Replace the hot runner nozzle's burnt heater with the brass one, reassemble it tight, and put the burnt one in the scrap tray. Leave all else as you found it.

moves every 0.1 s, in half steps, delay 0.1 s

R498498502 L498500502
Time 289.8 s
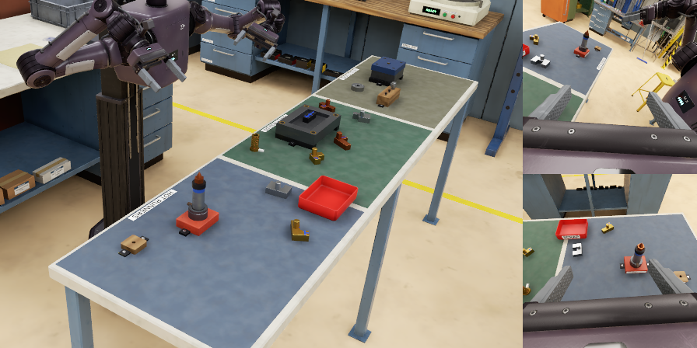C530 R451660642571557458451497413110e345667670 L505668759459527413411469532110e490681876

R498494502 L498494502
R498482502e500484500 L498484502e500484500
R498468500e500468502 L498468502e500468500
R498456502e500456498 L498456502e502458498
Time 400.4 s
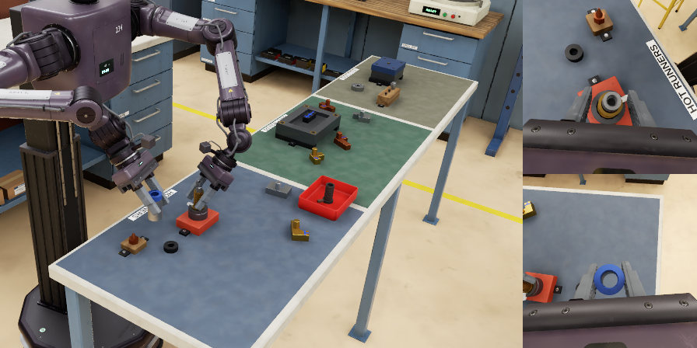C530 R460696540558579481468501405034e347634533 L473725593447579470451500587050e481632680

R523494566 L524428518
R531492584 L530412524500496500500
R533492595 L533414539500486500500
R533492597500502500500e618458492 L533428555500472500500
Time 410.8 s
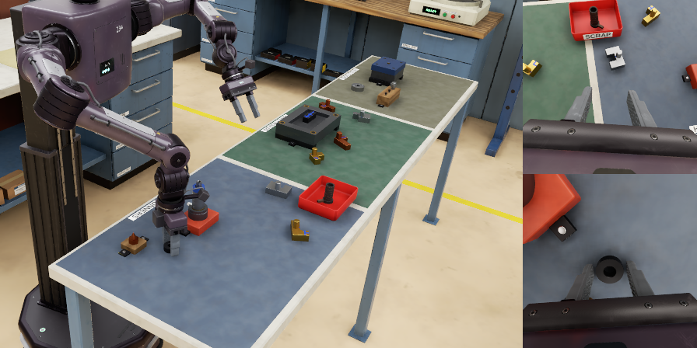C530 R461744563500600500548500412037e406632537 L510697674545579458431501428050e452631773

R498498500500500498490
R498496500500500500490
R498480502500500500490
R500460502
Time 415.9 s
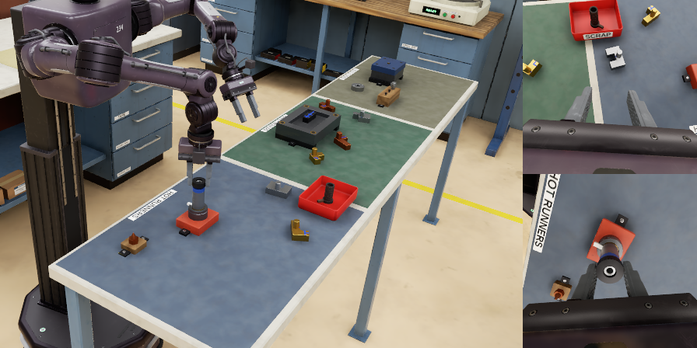C530 R476712595500600500598500480037e423616550 L510697674545579458431500428050e452630773

R498502500500606500500e502506500
R498502500500606500500e504500504
R498502498500606500500e504500504
R498502498500606500500e504498504
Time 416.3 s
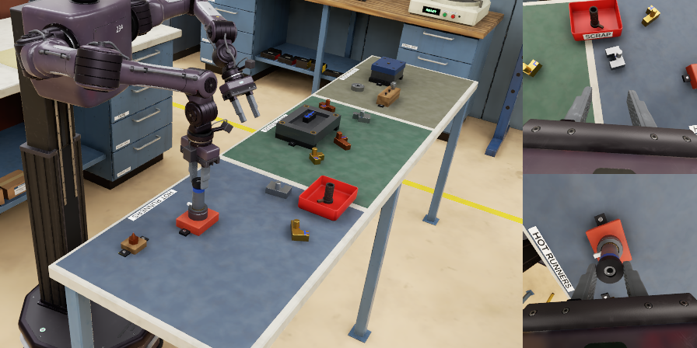C530 R476712595500600500555500416037e423616550 L509697674545579458431501428050e452631773

R498502498500606500500
R498502498500606500500e504502504
R498502498500604500500e506496508
R498502498498606500500
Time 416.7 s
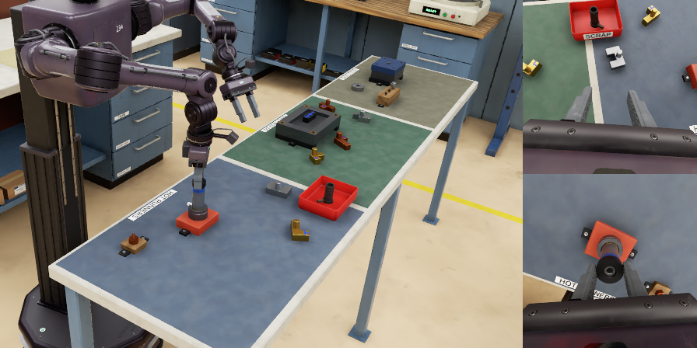C530 R476712595500600500479500402037e423616550 L509697674545579458431500428050e452631773

R498502498500606500500e504500504
R498502496500606500500
R498502496500606500500e504500504
R498502496500606500500e504500504
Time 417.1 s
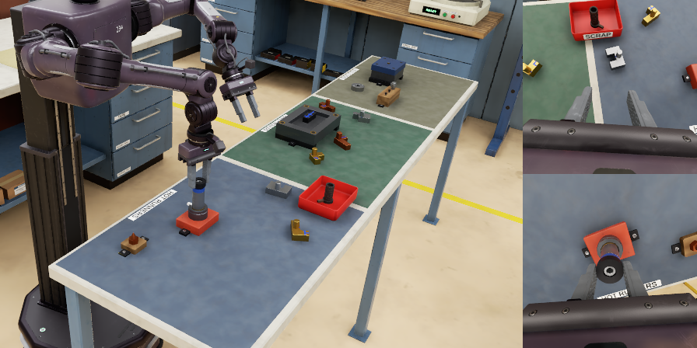C530 R476712595500600500416500446037e423616550 L510697674545579458431500428050e452631773

R498502496500606500500
R496502496500606500500e504500504
R496502496500606502500
R496502496500606502500e504498504
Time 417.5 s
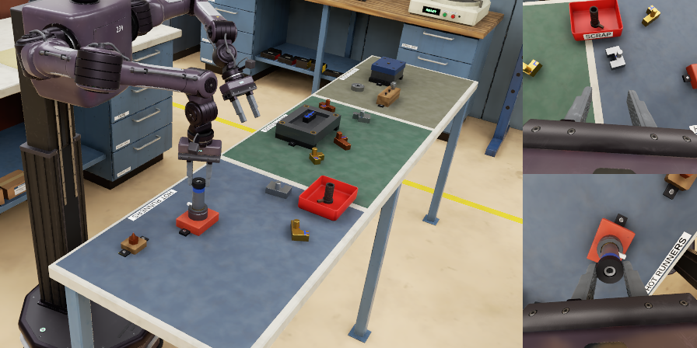C530 R476712595500600500402500522037e423617550 L510697674545579458431500428050e452631773

R496502496500606500500e504498504
R496502496500606500500
R496502496500606502500e504500504
R496502498500606500500
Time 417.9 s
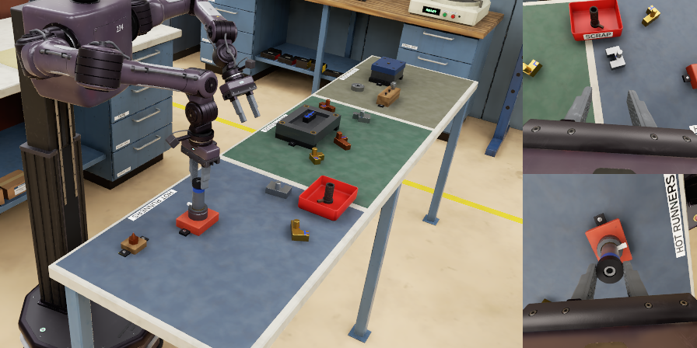C530 R476712595500600500447500585037e423616551 L510697674545579458431500428050e452631773

R496502498500606500500e502512498
R494502498500606500500
R494502498500598500500
R494502498502562500500
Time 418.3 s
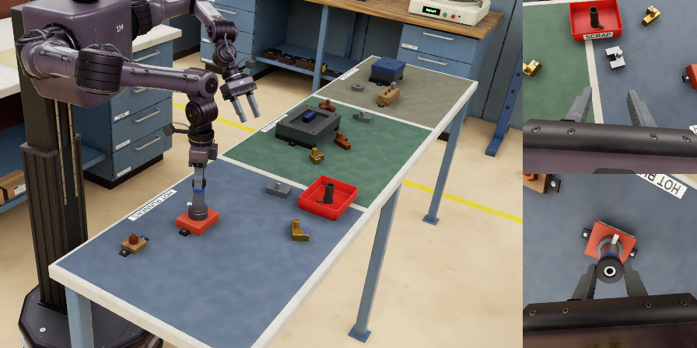C530 R476712595500600500523500597037e423620549 L510697674545579458431500428050e452630773

hold
R496502498500504500500
hold
hold
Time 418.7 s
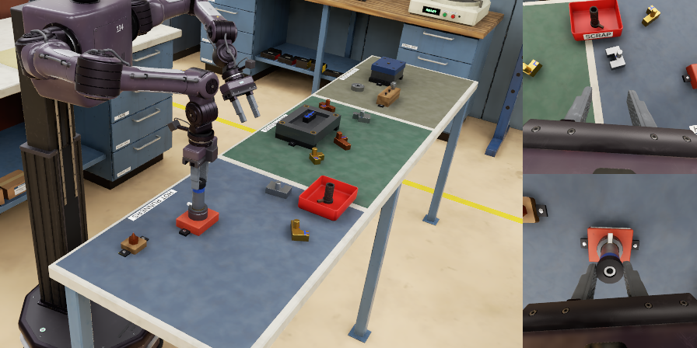C530 R476712595500600500540500592037e423620549 L510697674545579458431500428050e452630773

R498498498
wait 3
R498500498500500500510
R498500498500500500509
hold
hold
R496498500500498500500
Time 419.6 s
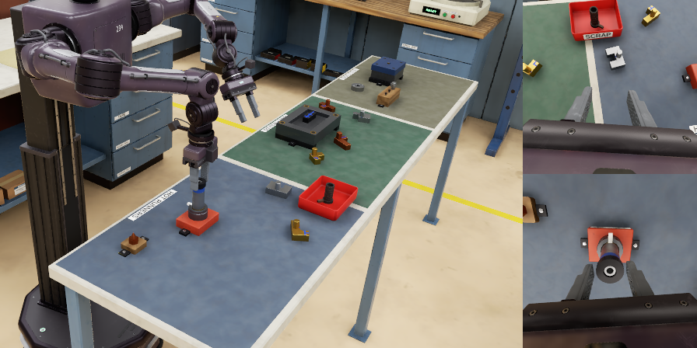C530 R476712594500600500540500592047e423621549 L510697674545579458431500428050e452630773

R494498500500464500500e504474510
R494500500500422500500
R496498500500402500500e504470512
R496498500502398500500
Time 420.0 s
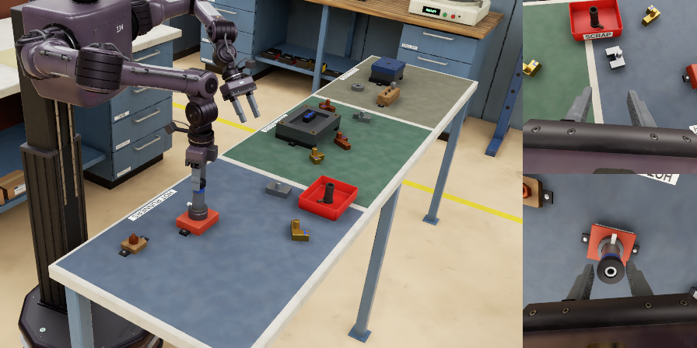C530 R476712595500600500503500600046e423615551 L510697674545579458431500428050e452630773

R498498498502396500500
R498498498500396500500
R498498498500396498500
R496498500500396500500
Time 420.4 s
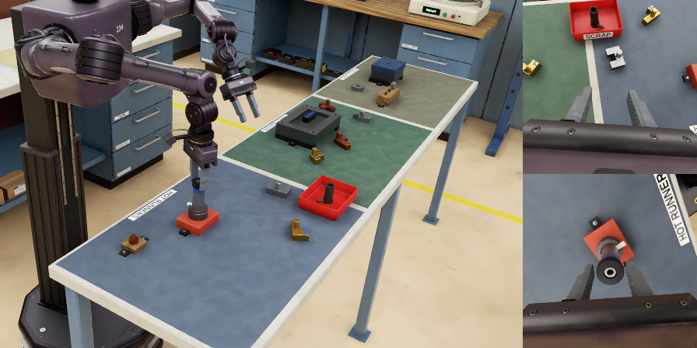C530 R476712595500600500431500572046e423611552 L510697674545579458431500428050e452630773

R496498500500396500500
R498498498500394500500e506476516
R498498498500396498500
R498500500500396498500
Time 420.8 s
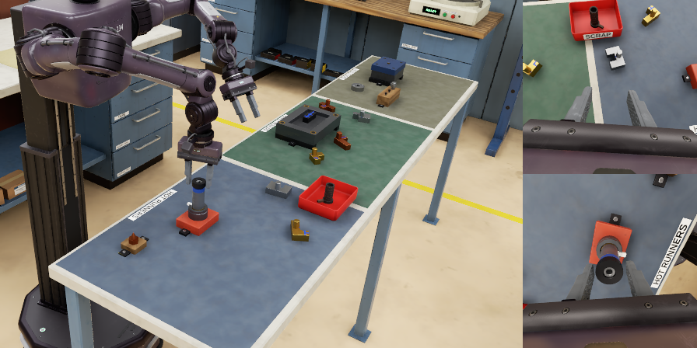C530 R476712594499600500400499501046e424606555 L510697674545579458431500428050e452630773

R496500500500396500500e504494508
R496498498500396500500e502502502
R498498498500396500500e502502500
R498498500500396500500e502504500
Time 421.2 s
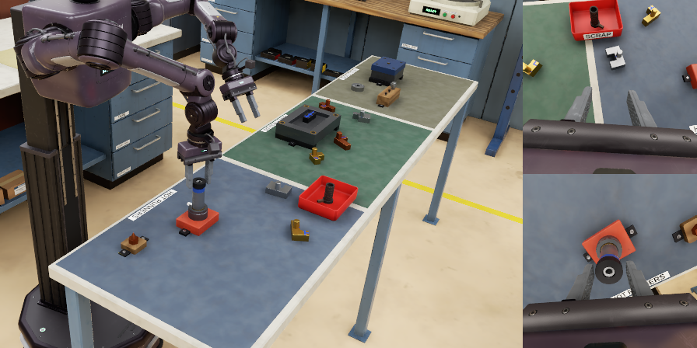C530 R476712595500600500429500430046e424605556 L510697674545579458431500428050e452630773

R498500500500396500500
R498500498500396500500e502500502
R498498500500396500500
R496500500502396500500e500502498
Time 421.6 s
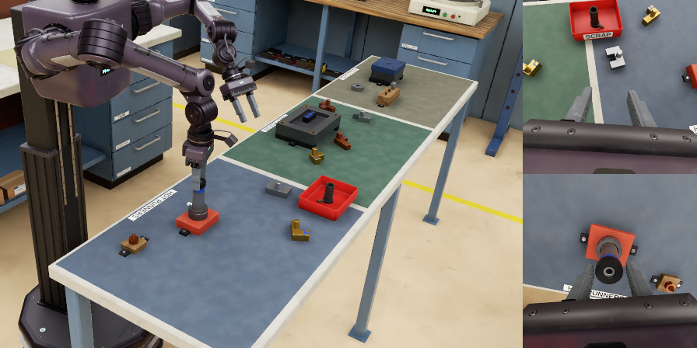C530 R476712595500600499499499400046e424605556 L510697674545579458431500428050e452630773

R496498498502396500500e500504498
R496500498500396500500e502508498
R498498500500394498500
R498498500500396500500e502504500
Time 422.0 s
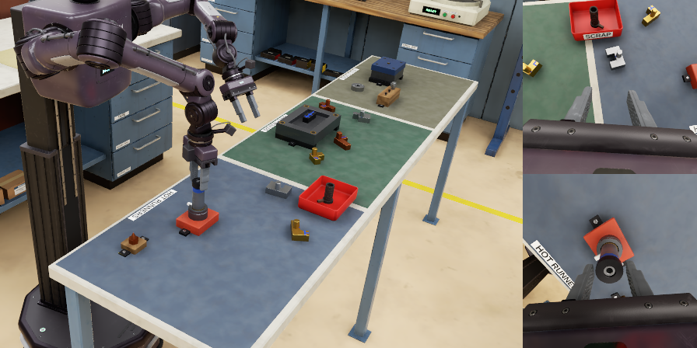C530 R476712595500600500571500430046e424605556 L510697674545579458431500428050e452630773

R498498498500396500500
R496500498500400500500e502506498
R496498500500432500500
R496500498500472500500
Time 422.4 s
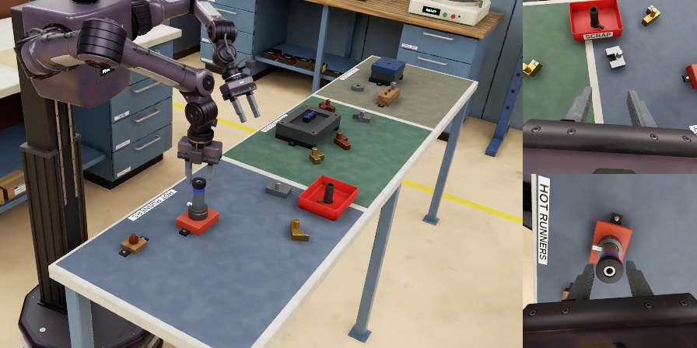C530 R476712595500600500600500496046e424605555 L510697674545579458431500428050e452630773

hold
hold
R498498500500502500460
R498498500500500500460
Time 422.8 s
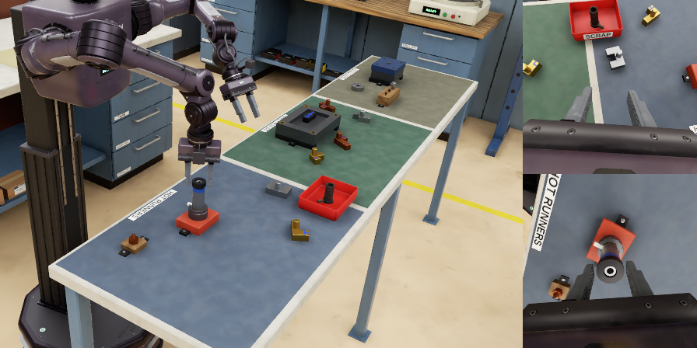C530 R476712595500600500600500502046e424605556 L510697674545579458431500428050e452630773

R496500500500500500460
R496500498
R498498498500500500460
R496498498500500500490
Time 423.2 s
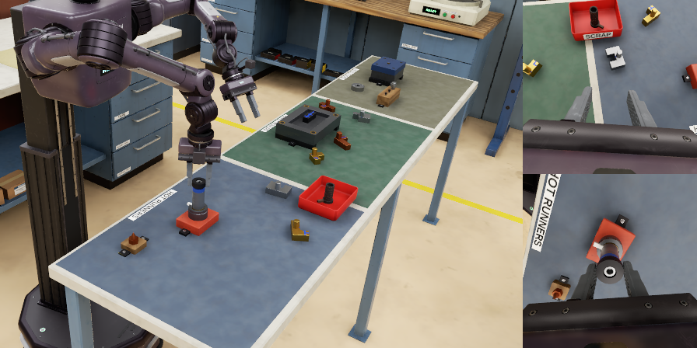C530 R476712595500600500600500502037e424605556 L510697674545579458431500428050e452630773

R496498498500502500490
R496498498500536500490
R496498498500578500500
R496498498500598500500
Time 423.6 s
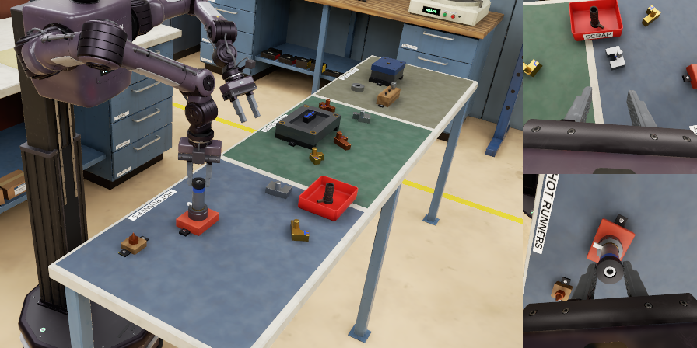C530 R476712595500600500599500483037e424607554 L510697674545579458431500428050e452630773

R496498498500602500500
R496498498500604500500
R496498498500604500500
R496498498500602500500
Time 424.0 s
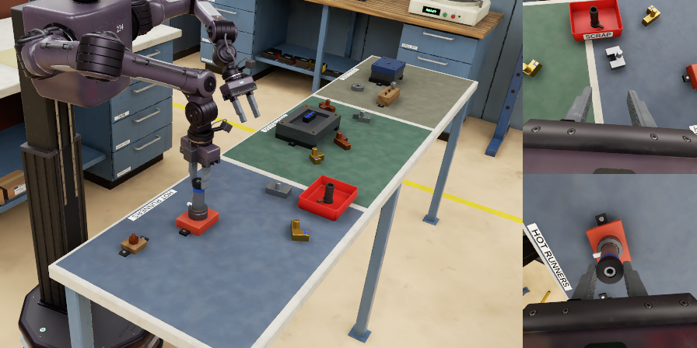C530 R476712595500600500558500419037e423613552 L510697674545579458431500428050e452630773

R496498498500602500500
R496498498500604500500e502520496
R496498498500604500500e504500504
R496498498500604500500e504494506
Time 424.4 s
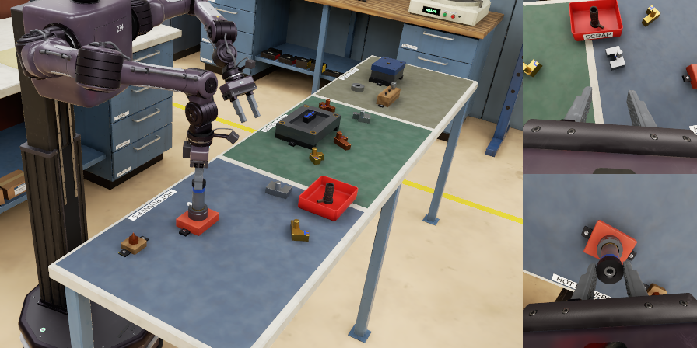C530 R476712595500600500484500401037e423616550 L510697674545579458431500428050e452630773

R496498498500604500500
R496498498500602500500e504500504
R496498498500602500500
R496500498500604500500e504498504
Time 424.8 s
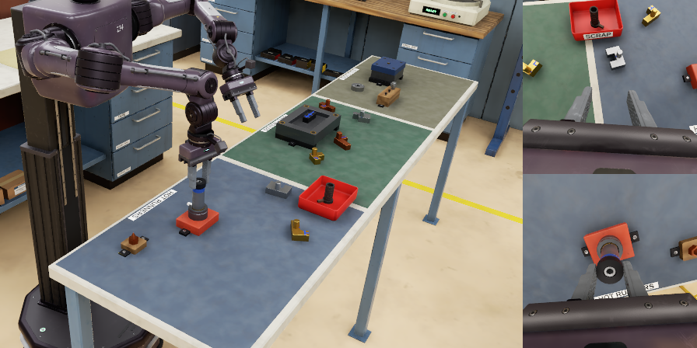C530 R476712595500600500419500441037e423617550 L510697674545579458431500428050e452630773

R496500498500604500500e504494506
R496500498500602500500
R496500498500602500500e504500504
R496500498500604500500
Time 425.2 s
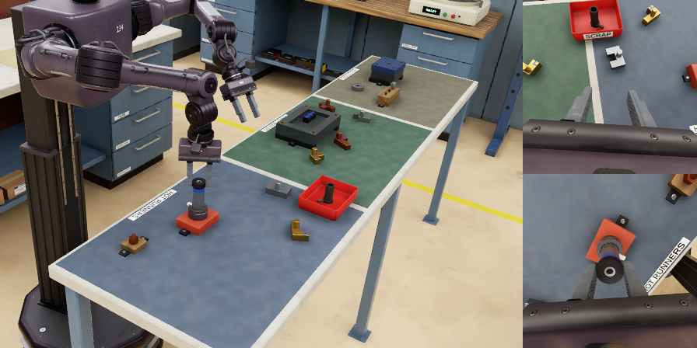C530 R476712595500600500401500515037e423616550 L510697674545579458431500428050e452630773

R496500498500604500500e504500504
R496500498500604500500e504494506
R496500498500604500500
R496500498500602500500e504504502
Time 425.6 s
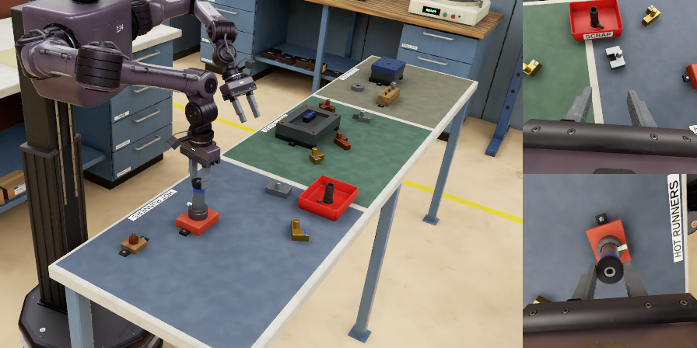C530 R476712595500600500441500581037e423617550 L510697674545579458431500428050e452631773

R496500498500602500500e504496504
R496500498500604500500
R496500498500600500500
R496500498500568500500
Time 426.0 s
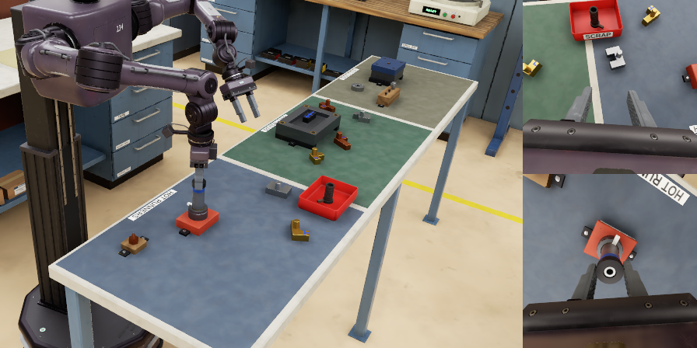C530 R476712595500600500515500599037e423619549 L510697674545579458431500428050e452630773

R496500498500528500500
hold
hold
R496500498500498500510
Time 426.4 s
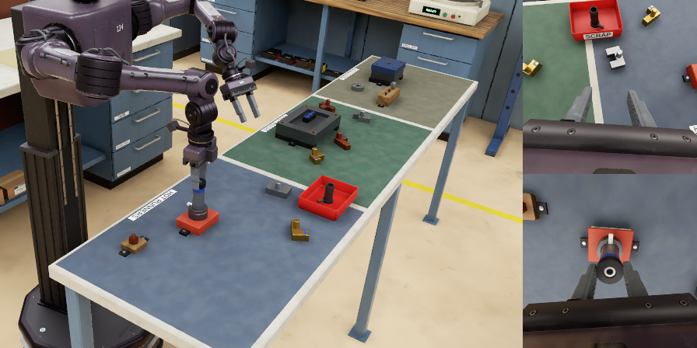C530 R476712595500600500536500593037e423620549 L510697674545579458431500428050e452630773

R496500498500498500509e504492506
Re504492506
hold
hold
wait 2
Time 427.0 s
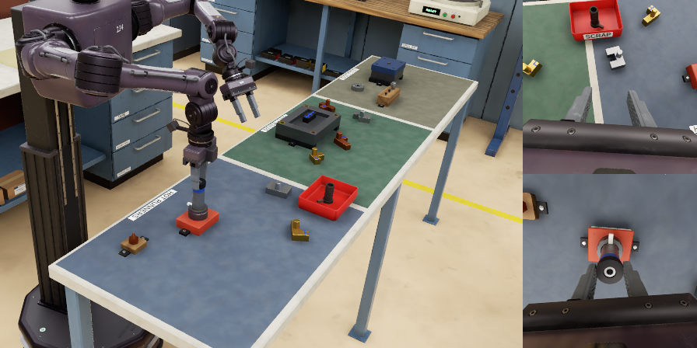C530 R476712595500600500536500593037e423619550 L510697674545579458431500428050e452630773

hold
hold
hold
R498498500500498500500
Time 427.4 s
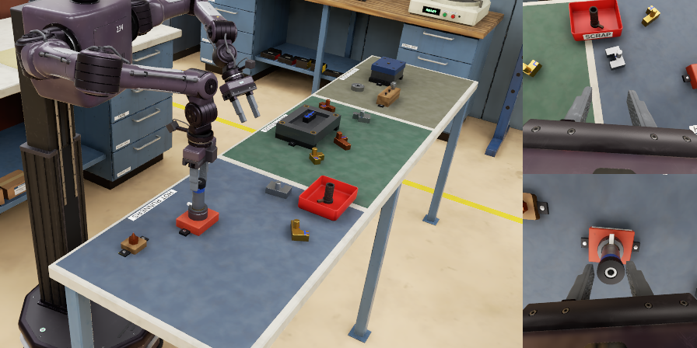C530 R476713594500600500536500593046e423619550 L510697674545579458431501428050e452630773

R498498500500466500500
R498498500500424500500
R498498500500402500500
R498498500502398500500e504478510
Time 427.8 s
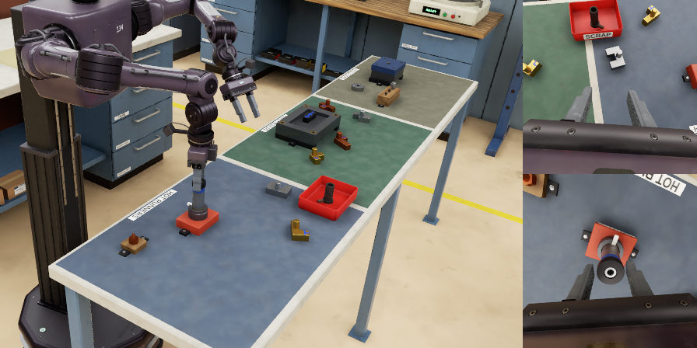C530 R476713595500600500489500599046e423617550 L510697674545579458431500428050e452630773

R496498498500396500500
R496498498500396500500
R496500500500398500500e504476512
R498498500500398500500
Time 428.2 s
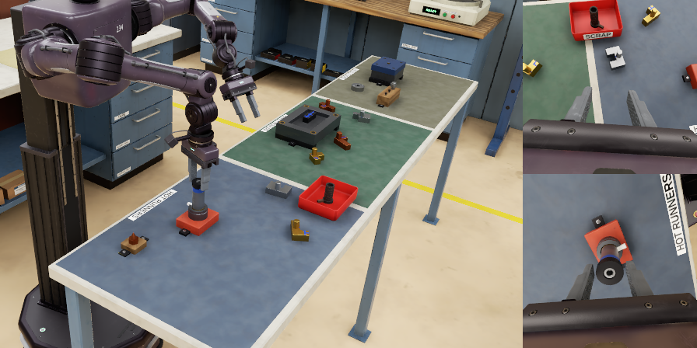C530 R476713595500600500422500563046e423611552 L510697674545579458431500428050e452630773

R498498500500398500500
R498498498500398500500
R498498498500396500500e504476516
R498500500502396500500
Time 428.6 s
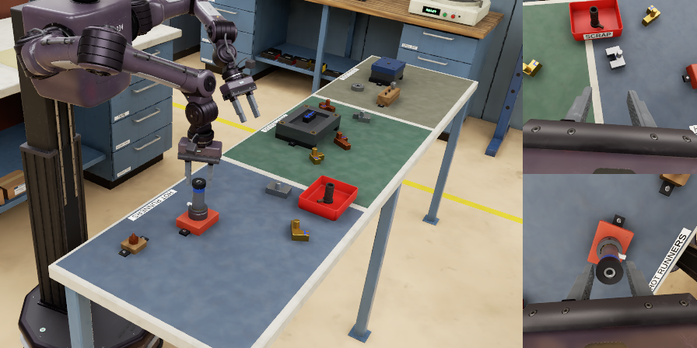C530 R476712595499600499401499490046e424607555 L510697674545579458431500428050e452630773

R498500500502398498500e502496504
R496498500500398498500e500504498
R496498498500398500500e502504500
R498498498500398500500e504504502
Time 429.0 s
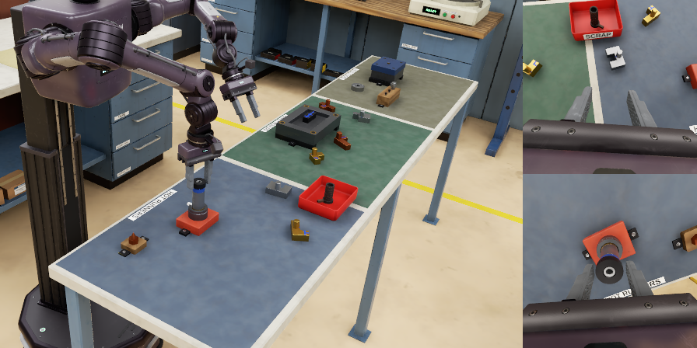C530 R476712595500600500436500423046e424606556 L510697674545579458431500428050e452630773

R498498498500396500500e502504500
R496500498500396500500
R496500500500398500500e502500502
R498498500500398500500
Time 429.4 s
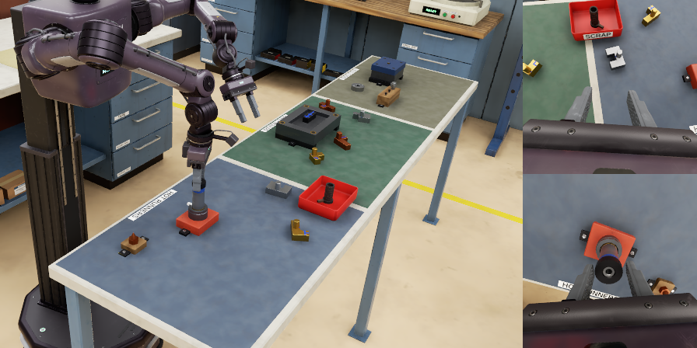C530 R476712595500600500509500400046e424605556 L510697674545579458431500428050e452630773

R498498498500398500500e502506498
R498498498502396500500
R496500500502396500500e502508498
R498498500500398498500
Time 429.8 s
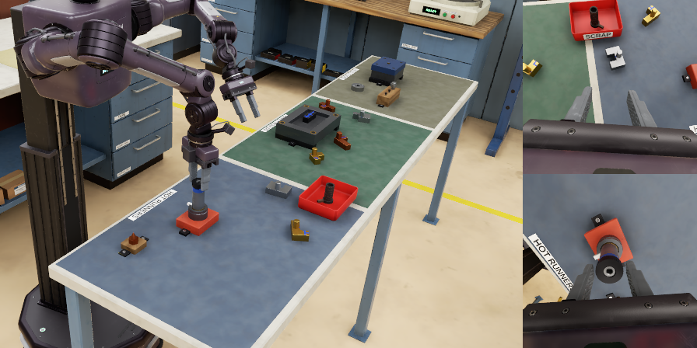C530 R476712595500600500577500436046e424606555 L510697674545579458431500428050e452630773

R496500498500398500500e502500502
R498498500500400500500
R498500500500432500500
hold
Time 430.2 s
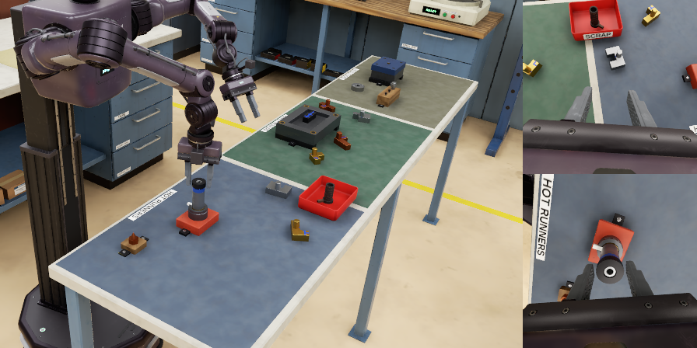C530 R476712595500600500600500498046e424604557 L510697674545579458431500428050e452630773

R496500498500496500500
hold
R496498498500500500460
R498498500500500500460
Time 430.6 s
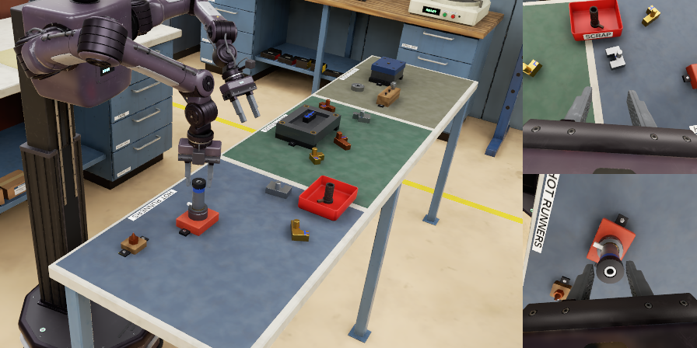C530 R476713594500600500600500500046e424604557 L510697674545579458431500428050e452630773

R498498500500500500460
hold
R496500500500500500490
R496500500502500500490
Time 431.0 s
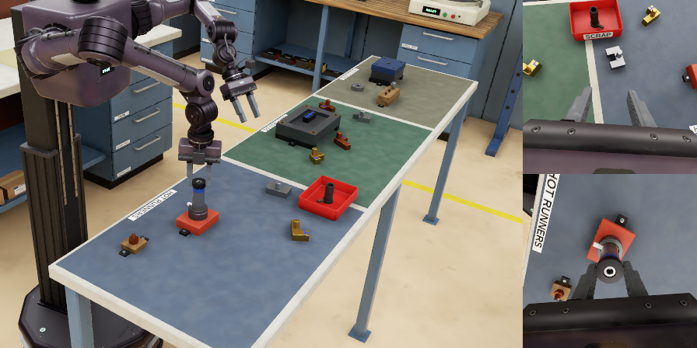C530 R476712595500600500600500500037e424604557 L510697674545579458431500428050e452630773

R496500500502502500490
R496500500500534500500
R496500500500576500500
R496500500500598500500
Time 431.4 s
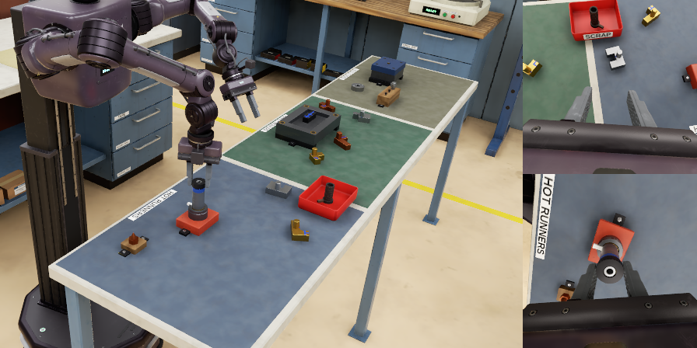C530 R476712595500600500596500473037e424606555 L510697674545579458431500428050e452630773

R496500500500604500500
R498500498500604500500
R498500498500602500500
R498500498500602500500
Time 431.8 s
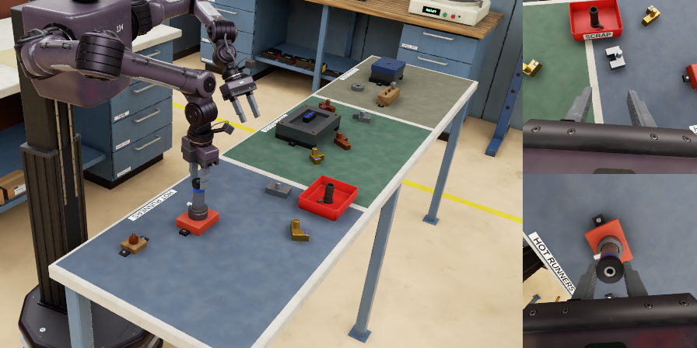C530 R476713595500600500549500413037e423612552 L509697674545579458431500428050e452630773

R498500498500602500500
R498500498500602500500
R498500498500604500500e504514500
R498500498500604500500e504500504
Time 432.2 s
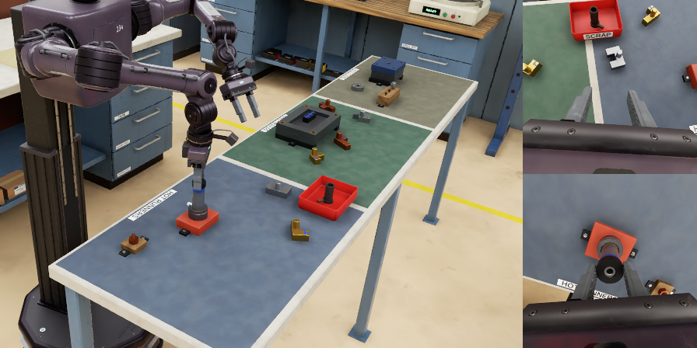C530 R476713595500600500474500403037e423617550 L510697674545579458431500428050e452630773

R498500498500602500500e504500504
R498500498500602500500
R498500496500602500500e504498504
R498500496500602500500
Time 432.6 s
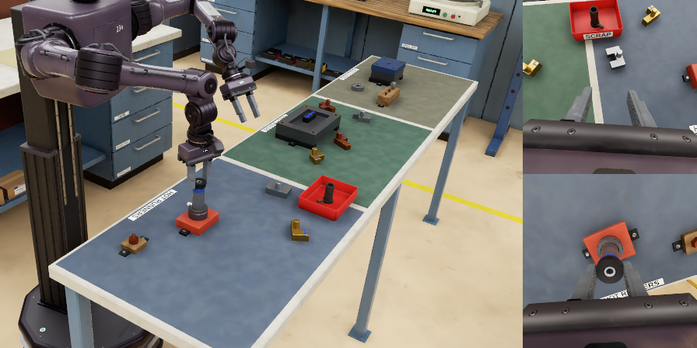C530 R476713595500600500414500449037e423617550 L510697674545579458431500428050e452630773

R496500496500602500500e504502504
R496500496500604500500e504496506
R496500496500604500500
R496500496500602502500e504496504
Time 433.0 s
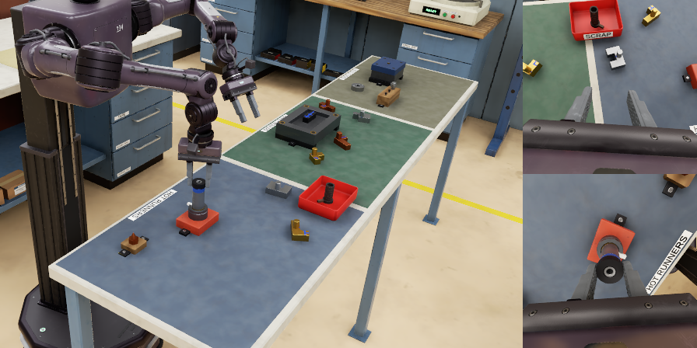C530 R476713595500600500403500525037e423617550 L510697674545579458431500428050e452630773

R496500496500602502500
R496500496500602502500e504500504
R496500496500602502500e504498504
R496500498500602500500e502506500
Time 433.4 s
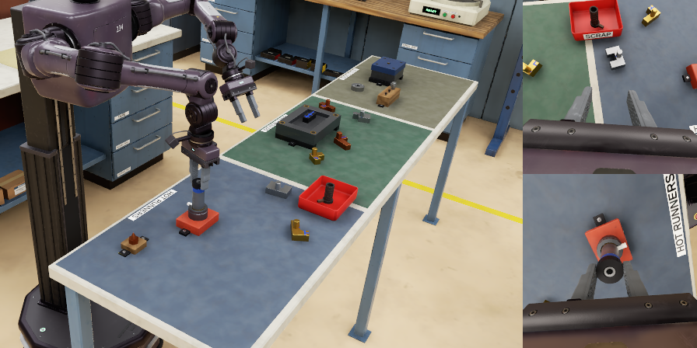C530 R476713595500600500448500585037e423617550 L510697674545579458431500428050e452630773

R496500498500604500500e502500502
R494500498500602500500e502498502
R494500498500600500500
R494500498500568500500
